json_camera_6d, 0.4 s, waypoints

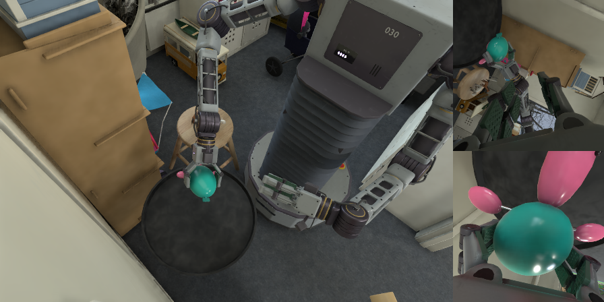R -90 122 988, -11 97 23, 94 2 35, 101. L 126 98 781, -87 -36 34, -37 2 -93, 46. Camera 1527, 8 -55 -83
{"right": {"position": [-0.090, 0.122, 0.988], "rotation": [-0.330, -0.252, 0.910, 0.937, 0.025, 0.347], "gripper": 0.101}, "left": {"position": [0.126, 0.098, 0.781], "rotation": [-0.332, 0.931, 0.150, -0.369, 0.018, -0.929], "gripper": 0.046}}

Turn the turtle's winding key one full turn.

{"right": {"position": [-0.049, 0.103, 0.983], "rotation": [-0.602, -0.136, 0.786, 0.794, -0.200, 0.574], "gripper": 0.090}, "left": {"position": [0.105, 0.118, 0.816], "rotation": [-0.069, 0.758, 0.649, -0.578, 0.500, -0.645], "gripper": 0.046}}
